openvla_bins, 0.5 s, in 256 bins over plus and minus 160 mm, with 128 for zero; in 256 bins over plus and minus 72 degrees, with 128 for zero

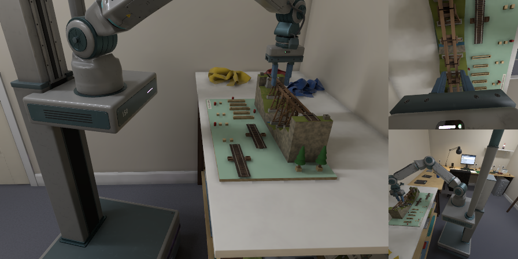R 295 -163 932, 1 88 48, -100 2 -2, 34. Base. Camera 440, 0 -88 -47

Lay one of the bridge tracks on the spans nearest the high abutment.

90 148 70 128 128 128 187 128 128 128
